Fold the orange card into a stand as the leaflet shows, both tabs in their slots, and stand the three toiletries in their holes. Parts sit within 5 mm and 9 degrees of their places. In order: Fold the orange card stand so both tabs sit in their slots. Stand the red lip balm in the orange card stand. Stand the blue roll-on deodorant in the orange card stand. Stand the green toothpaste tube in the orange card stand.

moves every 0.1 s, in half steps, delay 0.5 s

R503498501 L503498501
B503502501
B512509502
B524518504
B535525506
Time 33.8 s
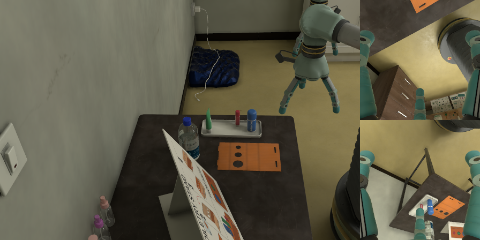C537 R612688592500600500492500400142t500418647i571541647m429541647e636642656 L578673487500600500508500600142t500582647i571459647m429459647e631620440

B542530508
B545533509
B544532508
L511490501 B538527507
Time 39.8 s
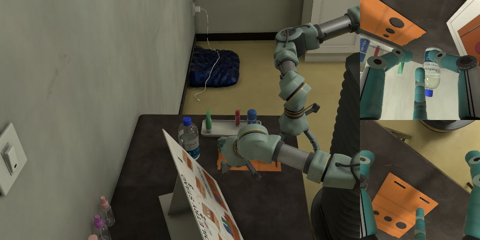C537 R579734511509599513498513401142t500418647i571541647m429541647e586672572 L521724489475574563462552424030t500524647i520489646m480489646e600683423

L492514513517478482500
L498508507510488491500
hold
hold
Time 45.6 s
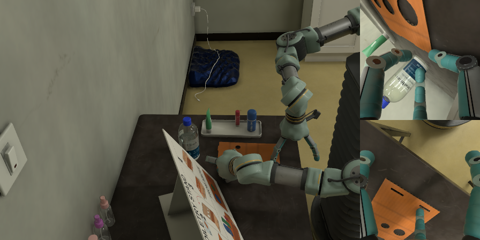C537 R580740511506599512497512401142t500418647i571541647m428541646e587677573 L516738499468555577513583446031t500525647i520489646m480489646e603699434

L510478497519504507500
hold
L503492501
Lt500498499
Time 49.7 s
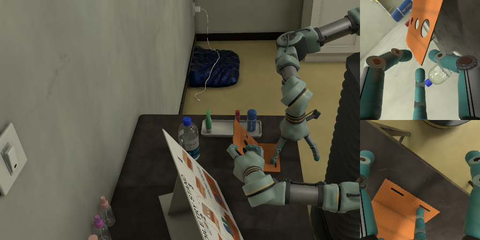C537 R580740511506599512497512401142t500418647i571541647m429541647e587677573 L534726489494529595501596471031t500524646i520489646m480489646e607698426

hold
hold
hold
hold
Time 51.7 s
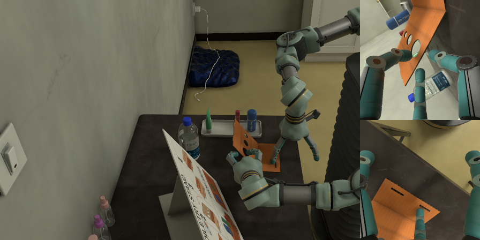C537 R579740511506599512497512401142t500418647i571541647m429541646e587677573 L536730495498531595496595469031t500524646i520489646m480489646e606700430

Rm505498501 L509490503497524572500
L514490504498522574500
L516492505498522574500i500501500m500498501
L519494507498524574500i500503500m500497501
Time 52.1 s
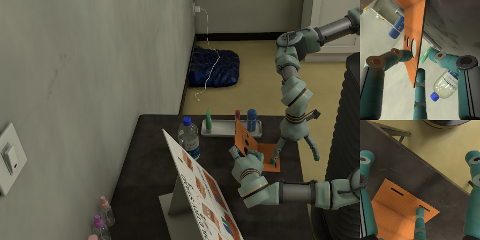C537 R580740511506599512497512401142t500418647i571541647m429541647e587677573 L535729495498531595459586471031t500524646i520489646m479489646e606700430

L523498507496524575500i500505500m501496501
L527500506496524575500i500506500
L529504506496522575500i502509500m503495500
Rm505499502 L529508506496522575500i503511500
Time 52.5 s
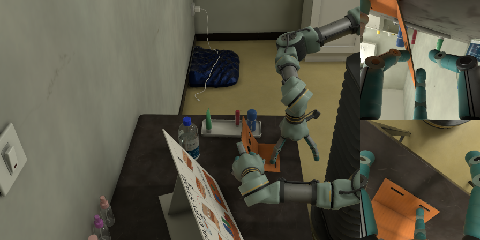C537 R579740511506599512497512401142t500418647i571541647m429541646e587677573 L537727495497531595419555480033t500524646i520484647m478490646e608700428

L527512506496522575500i503512500m504494500
L525514507497522570500i503512499m505494499
L518514505496518562500i502510499e515518502
Rm506499503 L514512504498514547500i503511499e511516503
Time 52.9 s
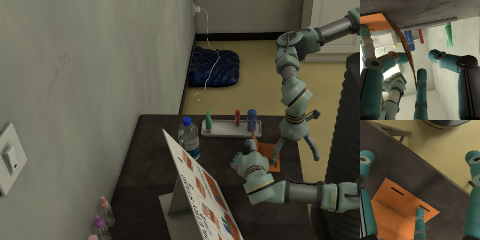C537 R579740511506599512497512401142t500418647i571541647m429541646e587677573 L540726495498530595402520491034t500524646i518481647m477491647e611702425

L508506504499508530500i503511499m503496500
hold
L501498502499498496500
Rm508498503 L498494501500492479500
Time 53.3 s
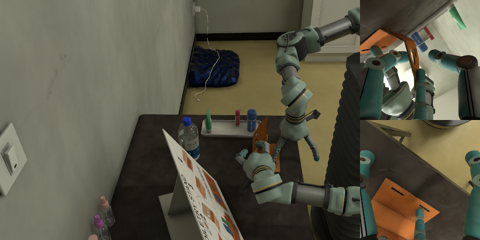C537 R580740511506599512496512401142t500418647i571541647m428541646e588677573 L545727496498531595403478505033t500524646i519485647m479488647e615704423

L496488499500484454500
L493484498502478432500
Rm508498502 L491480497503474417500m500496500
Rm509498502 L490480495505472410500m499497501
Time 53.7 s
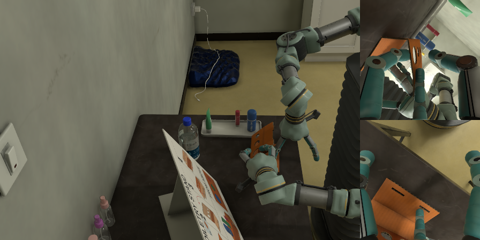C537 R579740511506599512496512401142t500418647i571541647m427541646e587677573 L546729496498531595408463510032t500524646i521488647m481488646e616706423

L491478492507472408500m498498501
Rm509497503 L493478490511472407500i498505498
L493480490513474406500i498503498m499500500
L492482488514476410500i497494500m499502500
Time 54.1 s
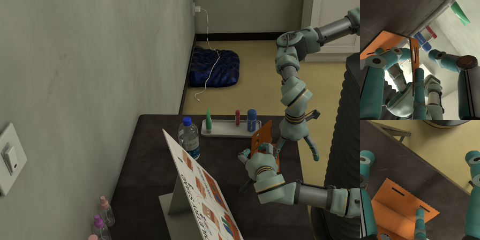C537 R579740511506599512496512401142t500418647i571541647m428542646e587677573 L545727496498531595400491501032t500524646i523490647m482487646e615704423

L492484482512480425500i498492501m499503499
Rm509497504 L494486473509484443500i499493501
L495490470506490467500m500501500
Rm510497504 L497494476503496484500
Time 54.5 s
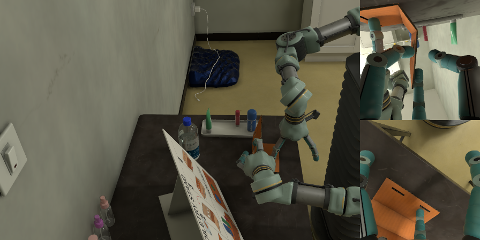C537 R579741511506599512496512401142t500418647i571541647m428541646e587677573 L543724494498528596412545485032t500524646i523497646m480485647e613702423

L500498485
hold
L502496499500500500500
hold
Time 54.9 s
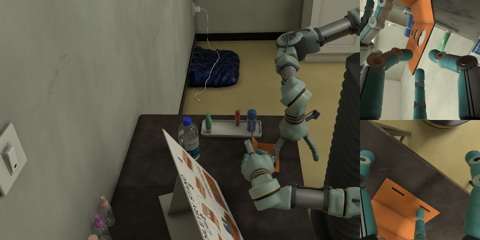C537 R579740511506599512496512401142t500418647i571541647m428541646e587677573 L542721489497521598444580481031t500524646i520489646m479488646e613701422

Rm511497504
Lt500496500i497501501m504502500
L501498504t500495500m504503500
L500498506500502500500t500495500i496502500m505503500
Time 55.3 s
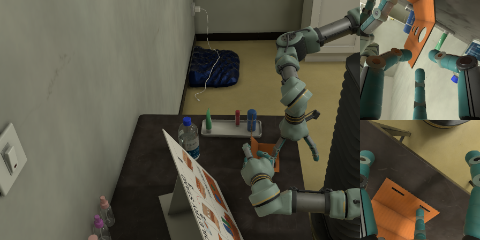C537 R579740511506599512496512401142t500418647i571541647m428541646e587677573 L541721487497521598446582481032t500524646i521489646m479488647e612700422

L499498509499502498500t500495500i495503500m505503500
L497498509499504498500t500497500i497502500m502501500
Rm511496504 L497498511t500494498i491505496m509505496
L497498511499504498500t500498500i498501500m502501500
L499496509t500495498i493504497m507504497
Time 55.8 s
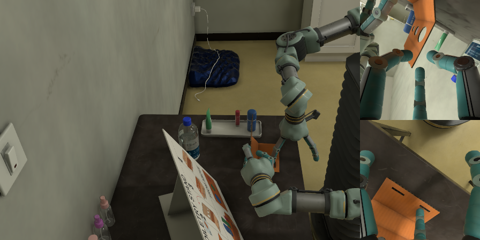C537 R579740511506599512496512401142t500418647i571541647m428541646e587677573 L541721488498521598446582481024t500519646i518490647m483490647e612700422

Lt500502501i502499501m498499501
Lt500502501i502499501
Rm512496504
Lm498499501
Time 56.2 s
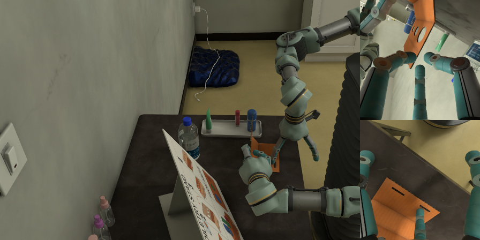C537 R579740511506599512496512401142t500418647i571541647m429541646e587677573 L540721489500521598446582482010t500514646i511494645m489494645e610699424

hold
L501498504
L502498506
L501498510
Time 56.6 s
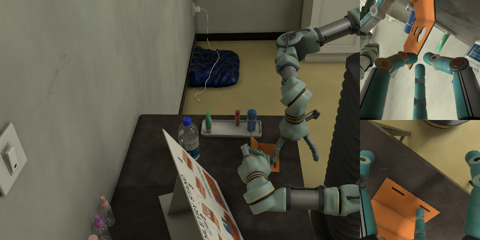C537 R579740511506599512496512401142t500418647i571541647m429541646e587677573 L540721490501521598446583483013t500515646i513493646m488493646e609699424

L502496514
L507496521501502502500
L508496527500502508500
L508496527500506525500e500514515
L508494520499510544500
L509492514500514567500
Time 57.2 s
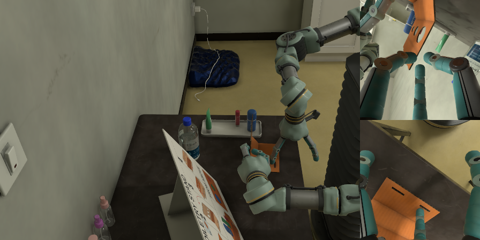C537 R579740511506599512496512401142t500418647i571541647m429541647e587677573 L540721490501521598446583483014t500515646i513493646m487493646e609699425

L511492507500518582500
L511492503501520592500
L511494501500520594500
L511494503501520596500
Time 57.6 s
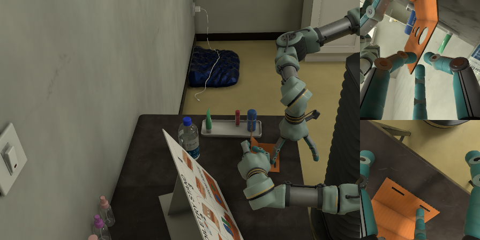C537 R579740511506599512496512401142t500418647i571541647m429541647e587677573 L541721494501521598439578484014t500515646i513493646m487493646e610701426

L511496503501520596500m501498500
L512498505501520596500
L512502505501520596500i498505499m502496501
Rm512496504 L512506505501520596500i497507499m502495501
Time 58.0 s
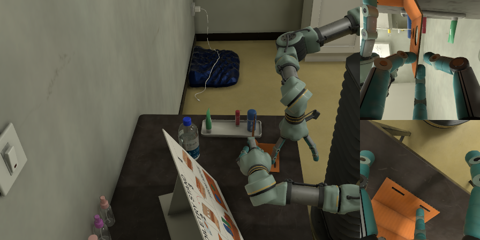C537 R579740511506599512496512401142t500418647i571541647m429541647e587677573 L542720495501521598409540493015t500515646i514492647m487494646e611702426

L512510505501520596500i496509498
L512512505501520596500i495510497m502493501
Rm512496504 L512512505501520596500i495511496
L513512502501520598500i495511496m502492500
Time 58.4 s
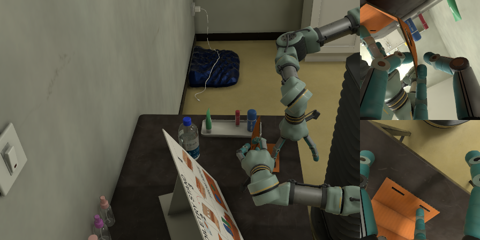C537 R579740511506599512496512401142t500418647i571541647m429541647e587677573 L544720495501521598401484504017t500515647i515487648m486496646e613704425

L513512502501520598500i496512496m503492500
L513512500501520596500i497512497m504491500
L513508500500518594500i498512497m504491500e510514505
L510506499501516584500i500511498m504490500
